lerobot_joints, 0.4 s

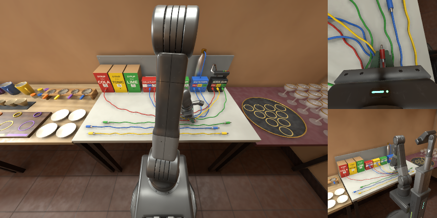R joints 10 29 122 -45 37 129, 370 -198 20, -6 -43 -90, -99 17 -2, 14. Torso joints 397. Base. Head 0 46. Camera -89 -1 600, 70 0 -72, 0 -100 0
{"j1.pos": 9.8, "j2.pos": 28.9, "j3.pos": 122.0, "j4.pos": -45.5, "j5.pos": 37.3, "j6.pos": 128.9, "grip.pos": 13, "t1.pos": 397.3, "forward.pos": 0.0, "left.pos": 0.0, "turn_left.pos": 0.0, "pan.pos": -0.1, "tilt.pos": 45.8}

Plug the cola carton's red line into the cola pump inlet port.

{"j1.pos": 6.9, "j2.pos": 22.4, "j3.pos": 120.9, "j4.pos": -39.6, "j5.pos": 41.9, "j6.pos": 116.7, "grip.pos": 0, "t1.pos": 397.0, "forward.pos": -0.1, "left.pos": -0.1, "turn_left.pos": 0.0, "pan.pos": -0.1, "tilt.pos": 45.8}
